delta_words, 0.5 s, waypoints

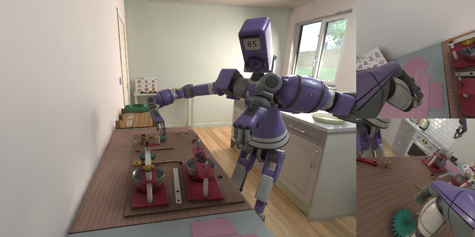R -125 462 1284, 0 100 0, 53 0 -85, 85, tips 15 -3 124, 24 97 126, 6 97 125, -10 40 66. L 215 268 605, 0 100 0, 76 0 65, 0, tips 14 -41 124, 24 -50 125, 6 -50 125, -10 -41 61. Base. Camera 542, 0 28 96, 100 0 0

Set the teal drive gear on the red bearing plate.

R down 34 near 2 cw 15 open 1t500500500i500500500m500500500r500500500 L right 0t500497499i500501500m501502499r500500500 B500500500
